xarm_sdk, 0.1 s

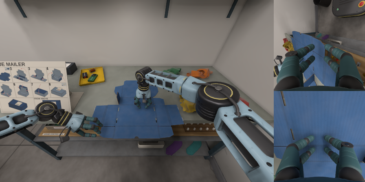R 578 -35 838, 0 0 -100, -2 100 0, 24, tips 19 -20 131, 19 20 131, -19 20 131, -19 -20 131. L 396 198 854, 2 -74 -67, -1 67 -74, 24, tips 19 21 131, 19 -20 131, -19 -20 132, -19 20 131. Base. Camera 136 2 1330, 76 0 -65, 0 -100 0
right.set_servo_cartesian([578.4, -34.9, 837.8, -179.8, 0.1, -179.0])
right.set_gripper_position(181)
right.move_thumb(18.5, -20.2, 131.1)
right.move_index(18.6, 19.7, 130.9)
right.move_middle(-18.6, 20.3, 131.0)
right.move_ring(-18.6, -19.5, 131.1)
left.set_servo_cartesian([395.7, 197.9, 854.3, -132.2, 0.3, -179.0])
left.set_gripper_position(184)
left.move_thumb(19.0, 20.5, 131.0)
left.move_index(18.6, -19.9, 130.8)
left.move_middle(-18.6, -20.0, 131.6)
left.move_ring(-18.6, 20.4, 130.9)
base.move(0.0, 0.0, 0.0)

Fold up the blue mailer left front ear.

right.set_servo_cartesian([578.1, -34.7, 831.4, -179.9, 0.0, -178.9])
right.set_gripper_position(201)
right.move_thumb(18.5, -21.3, 131.8)
right.move_index(18.6, 21.7, 132.9)
right.move_middle(-18.6, 21.0, 131.2)
right.move_ring(-18.6, -17.7, 130.5)
left.set_servo_cartesian([396.5, 192.7, 831.7, -132.2, 0.2, -179.0])
left.set_gripper_position(185)
left.move_index(18.6, -19.9, 131.2)
left.move_middle(-18.6, -20.7, 130.7)
left.move_ring(-18.6, 20.7, 130.8)
base.move(0.1, -0.1, 0.0)
